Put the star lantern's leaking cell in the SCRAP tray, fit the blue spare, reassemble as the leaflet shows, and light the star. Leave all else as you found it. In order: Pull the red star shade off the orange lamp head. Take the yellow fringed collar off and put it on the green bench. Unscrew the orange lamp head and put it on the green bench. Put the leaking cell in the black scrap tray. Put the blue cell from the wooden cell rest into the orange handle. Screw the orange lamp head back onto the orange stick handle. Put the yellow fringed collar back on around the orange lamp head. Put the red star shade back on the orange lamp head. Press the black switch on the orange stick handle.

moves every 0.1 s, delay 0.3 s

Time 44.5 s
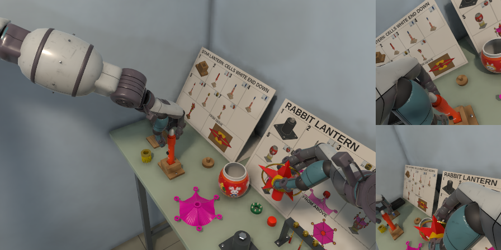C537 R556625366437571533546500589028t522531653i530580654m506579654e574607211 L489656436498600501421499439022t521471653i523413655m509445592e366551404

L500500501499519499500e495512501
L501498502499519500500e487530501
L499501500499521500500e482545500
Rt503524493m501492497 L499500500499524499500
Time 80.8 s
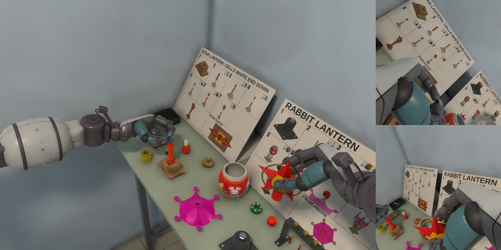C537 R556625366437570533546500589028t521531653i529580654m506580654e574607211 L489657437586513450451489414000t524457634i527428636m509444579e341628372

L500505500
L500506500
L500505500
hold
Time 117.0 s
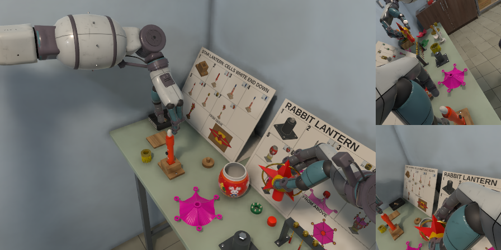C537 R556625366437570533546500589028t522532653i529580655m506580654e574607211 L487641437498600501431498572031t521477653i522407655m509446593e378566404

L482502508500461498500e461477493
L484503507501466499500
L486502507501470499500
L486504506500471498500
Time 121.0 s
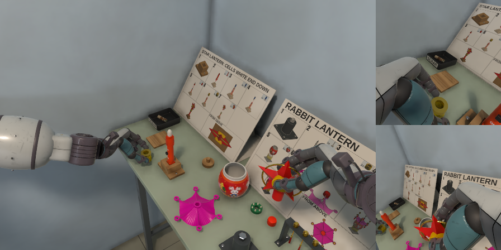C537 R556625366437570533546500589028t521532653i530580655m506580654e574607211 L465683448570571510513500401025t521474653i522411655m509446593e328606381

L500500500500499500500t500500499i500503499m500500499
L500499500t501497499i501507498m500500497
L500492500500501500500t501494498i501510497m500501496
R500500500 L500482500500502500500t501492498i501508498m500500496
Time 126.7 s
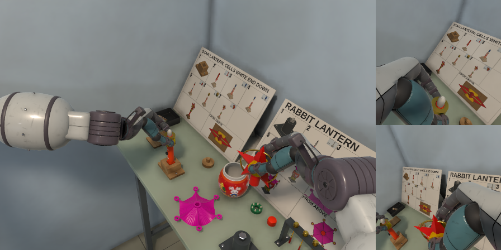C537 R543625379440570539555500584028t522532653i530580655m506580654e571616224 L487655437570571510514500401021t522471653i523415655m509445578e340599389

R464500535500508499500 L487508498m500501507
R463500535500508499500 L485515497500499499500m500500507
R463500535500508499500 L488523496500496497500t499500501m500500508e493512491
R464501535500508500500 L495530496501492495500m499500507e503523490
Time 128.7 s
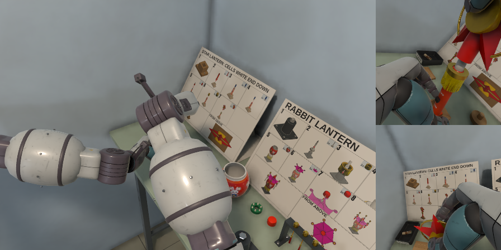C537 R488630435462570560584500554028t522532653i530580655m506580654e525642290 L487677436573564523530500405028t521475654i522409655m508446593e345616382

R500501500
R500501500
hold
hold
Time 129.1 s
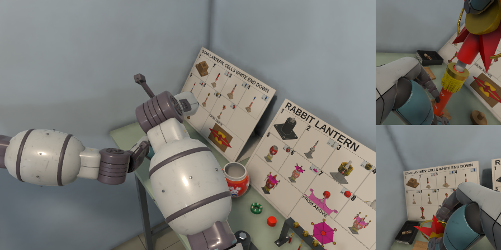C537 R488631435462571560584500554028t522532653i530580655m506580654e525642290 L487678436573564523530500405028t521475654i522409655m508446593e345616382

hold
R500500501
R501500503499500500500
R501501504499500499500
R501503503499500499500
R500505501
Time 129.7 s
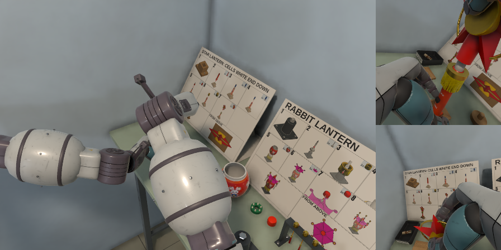C537 R488631435462571560584500554028t522532653i530580655m506580654e525642290 L487678436573564523530500405028t521475654i522409655m508446593e345616382

R500504500
R500504500
R500505500
R500506500
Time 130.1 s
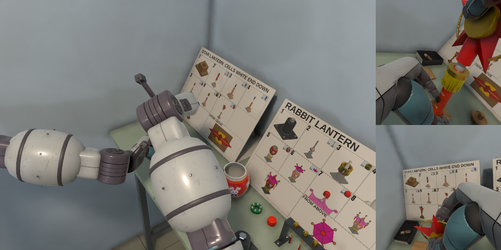C537 R489632436463572559584500554028t522532653i530580655m506580654e525642291 L487678436573564523530500405028t521475654i522409655m508446593e345616382

R500506500
R500505500
R500505500
R500506500
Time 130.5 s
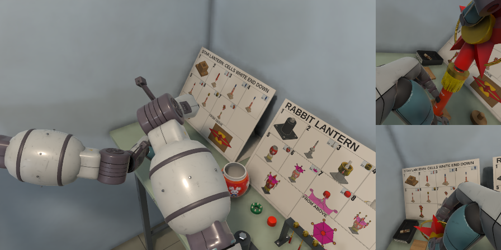C537 R489634436463572559584500554028t522532653i530580655m506580654e524643290 L487678436573564523530500405028t521475654i522409655m508446593e345616382

R500507500
R500507500
R500500501
hold
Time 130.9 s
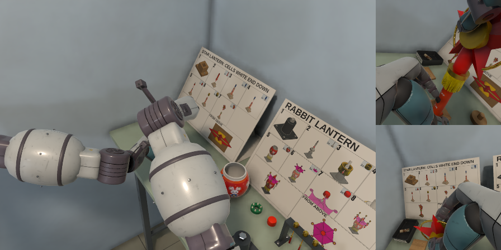C537 R489635436463571559584499554028t522532653i530580655m506580654e524643290 L487677436573564523530500405028t521475654i522409655m508446593e345616382

hold
hold
hold
hold
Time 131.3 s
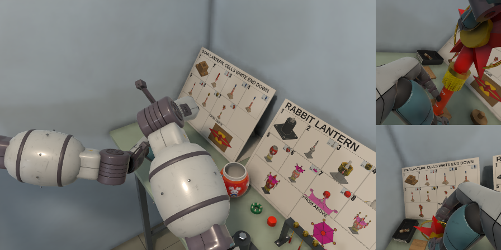C537 R489635436463572559584499554028t522532653i530580655m506580654e524643290 L487678435573564523530500405028t521475654i522409655m508446593e345616382

Lt500496500i500504500
Lt500492500i501507500
L500500500500499500500t500489500i501510500
Lt500489500i501510500
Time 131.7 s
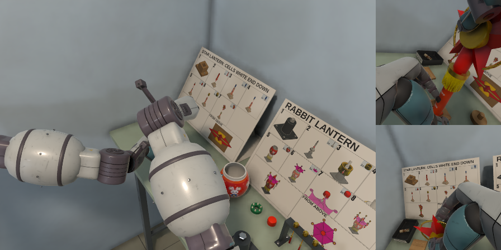C537 R489635436463572559584499554028t522532653i530580655m506580654e524643290 L487678436573564523530500405028t521475654i522409655m508446593e345616382

L500500500500499500500t500496500i500505500
Lt501494498i501507498m500500499
L500500500500499500500t500499500i500502500m500499500
Li500499500
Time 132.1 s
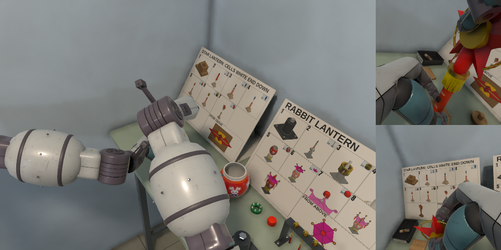C537 R489635436463572559584499554028t522532653i530580655m506580654e524643290 L487678436573564524531500405012t521464654i523419655m508446593e346616382

R500500500 L500500500t500492498i501508498m500500498
R500499500 L500500500500499500500t502483495i503517495m500501496
R500498500 Lt502479493i503520493
R500497500 Lt502481493m500500496
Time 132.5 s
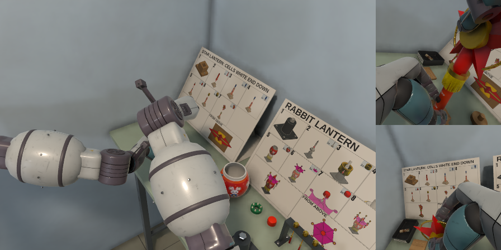C537 R489635436463572559584500554028t522532653i530580655m506580654e524643290 L487677436573564524532500405009t521462654i523421655m508445593e346617382

Lt502480494i503519494m500500496
L500501500t502481494m500500496
Lt502480494i503520494m500500496
hold
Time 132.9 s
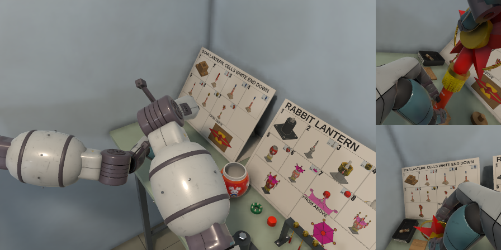C537 R489635436463572559584500554028t521532653i530580655m506580654e524643290 L487677436572564525533500406005t521460653i524424654m508446588e346617382

Rt502519495i499487496m501494498 Lt501485496i502514496m500500498
R500499500t501507499i500495499m500498500 Lt501494498i501505498m500500501
R500500500t500499500i501500500m500501500 L500501500500499500500t500500499i500499500m500500502
R500501500500499500500i500501500 Lt500501500
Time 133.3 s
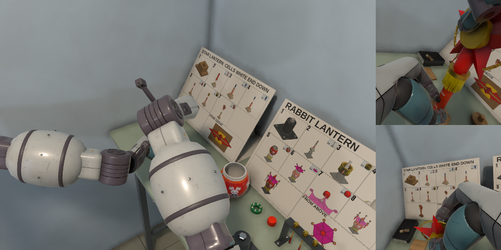C537 R489635436463572559584500554028t521532653i530580655m506580655e524643290 L487677436572564525533500406005t521460653i524424655m509446583e346617382

R500502500 L500501500500499500500i500499500
R501502500500499500500t501500500i500501500m500501500
Rt501499500i500502500m500503500 L500500499500499500500t500502500i499498500
Rt500495499i500508499m500508499 Lt500507500i499493500m500500502
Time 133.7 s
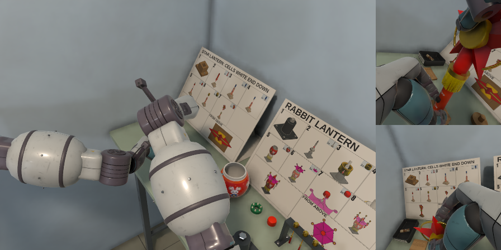C537 R488635436462572559584500554033t521529654i530582655m506582655e524643290 L487677436572564526534500406008t521462653i524422655m509446585e346617382

R500500499500499500500t500492499i500510499m500510499 Lt500509500i499492500m500501504
R502496496500500500500t500491500i500511500m500510500 L494498496t500506500i499495500m500501504
R505491492t500493500i500508500m500508500 L488495492t500502500m500501504
R506487489500501500500t500497500 L482493488500499500500m500500503e483494498
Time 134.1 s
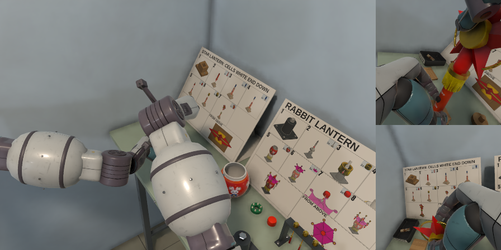C537 R489635436462572558584500555041t521526653i530587654m506588654e524643290 L487678436572564527535500406015t521467653i523417655m509446586e347618381

R507485488500501500500m500502500 L482492486
R510480484 L490488485500495500500m500499502
R515474478e518493492 L500483485500490500500
R521470472e523491487 L510479485500487501500
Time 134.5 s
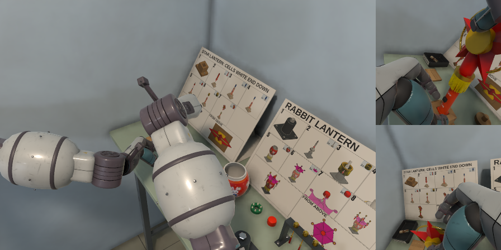C537 R490631433462571559584499554058t521518653i530597654m506597654e526643289 L482675432572564527535500406020t521471653i522414655m509447591e342616381

R527471467e526491482 L514480487500487501500
R532483463e527495472 L515486493500490500500
R536496462499500500500e527498462 L514495500500494500500
R539504462e526499455 L510499504
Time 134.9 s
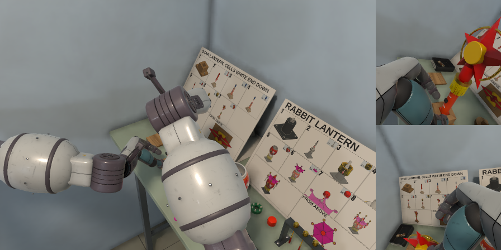C537 R497620423463571559584499554059t521518653i530597654m506597654e532641285 L481668427567564536548500412020t521470653i522414655m509446592e343618380

R540504463e526497453
R538507463e524496452
R535506466e521495455
R528504473e516494464
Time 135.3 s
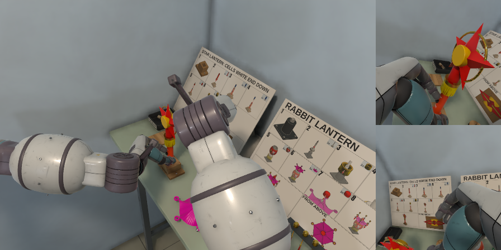C537 R514619406463572559584499554059t521518653i530597654m506597654e546639265 L486666427565564541554500416020t521470653i522414655m509446592e352621381

R520504481e511495474
R510502491
hold
hold
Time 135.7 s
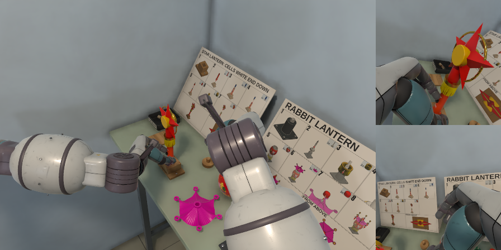C537 R526621394463572559584500554059t521518653i530597654m506597654e553637249 L486666426564564541554500416020t521470653i522414655m509446592e352621381

hold
hold
hold
R501500499
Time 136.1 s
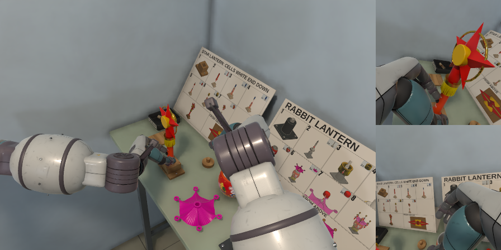C537 R527621394463572559584500554059t521518653i530597654m506597654e553637248 L486666426564564541554500416020t521470653i522414655m509446592e352621381

hold
hold
hold
L500501500
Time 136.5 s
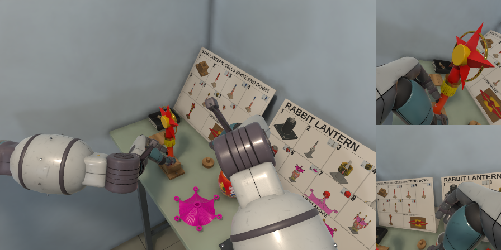C537 R527621393463572559584500554059t521518653i530597654m506597654e553637248 L486666426564564541554500416020t521470653i522414655m509446592e352621381

L500503500
L500505500
L500506500
L500505500
L500506500
L500506500
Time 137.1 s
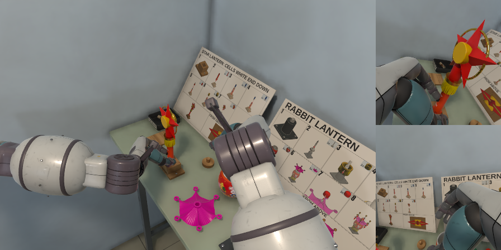C537 R527621393463572559584500554059t521518653i530597654m506597654e553637248 L486667426564564541554500416020t521470653i522414655m509446592e352621380

L500506500
L501506500i500499500
R500500501
L501500500
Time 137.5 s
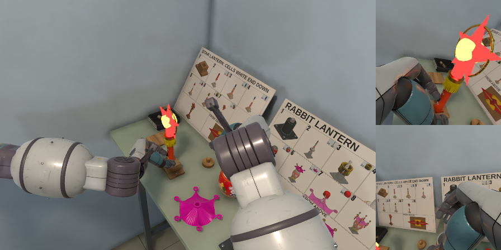C537 R527621393463572559584500554059t521518653i530597654m506597654e553637248 L486669426564564542554500416020t521470653i522414655m509446592e352622380

R501500501
hold
hold
hold
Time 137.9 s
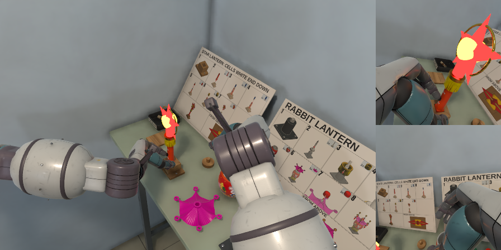C537 R527621393463572559584500554059t521518653i530597654m506597654e553637248 L486669426564564542554500416020t521470653i523414654m509446593e352623379

hold
L495495496t500503500i498496500
L489488492t500506500i498491500
L481480488t501509500i499490500
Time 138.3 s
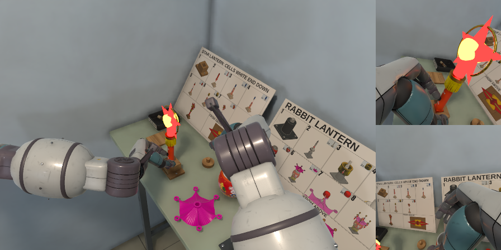C537 R527621393463572559584500554059t521518653i530597654m506597654e553637248 L486669426564564542554500416020t521470653i523414655m509446593e352623379

L476475485t500509500i499492500e476487501
L472472482i500496500e472484501
L471471482t500503500e472484500
L476477484
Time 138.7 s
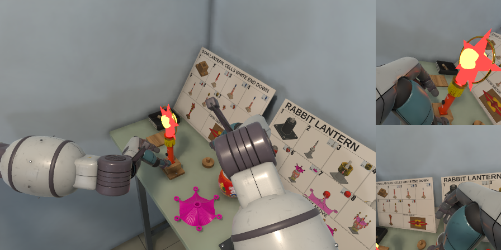C537 R527621393463572559584500554059t521518653i530597654m506597654e553637248 L479662422564564541554500416034t521479653i521403655m509446593e345620379

R500501500 L484484490
L492492495
hold
hold
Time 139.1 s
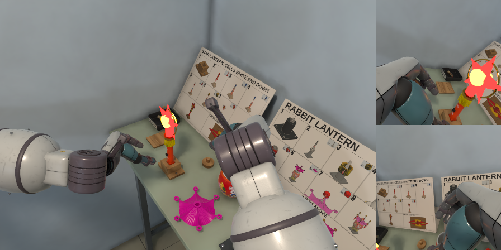C537 R527621393463572559584500554059t521518653i530597654m506597654e553637248 L469653416565564541554500416038t521482653i521402655m509446593e337615379

hold
hold
hold
hold
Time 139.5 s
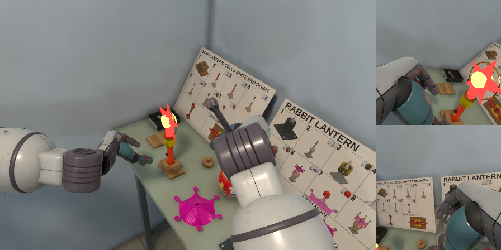C537 R527621393463572559584500554059t521518653i530597654m506597654e553637248 L468652415564564541554500416038t521482653i521402655m509446593e335614379

hold
hold
hold
hold
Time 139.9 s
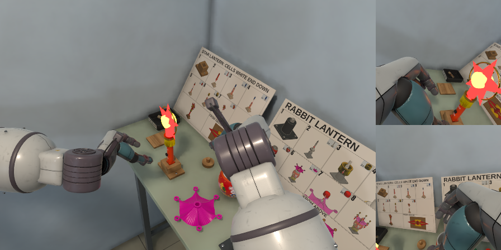C537 R527621393463572559584500554059t521518653i530597654m506597654e553637248 L468652415564564541554500416038t521482653i521402655m509446593e335614379

hold
hold
hold
hold
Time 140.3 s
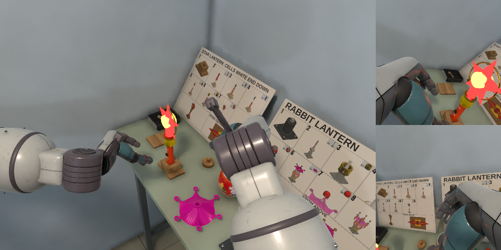C537 R527621393463572559584500554059t521518653i530597654m506597654e553637248 L468652415564564541554500416038t521482653i521402655m509446593e335614379

done
